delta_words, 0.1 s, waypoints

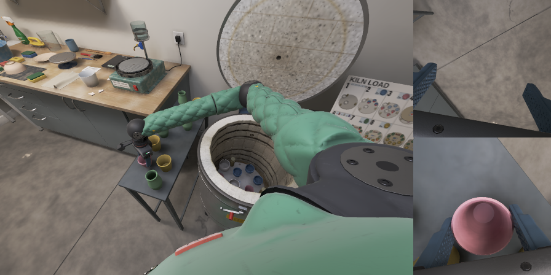R -313 705 435, -12 99 -12, -69 0 72, 67. L -860 214 38, 0 100 0, -87 0 -50, 110. Base. Head -30 50. Camera 1267, 1 77 64, 100 -1 0

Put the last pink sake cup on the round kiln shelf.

R near 1 tipaway 0 close 5 L right 0 tipaway 0 B500500500 E503499
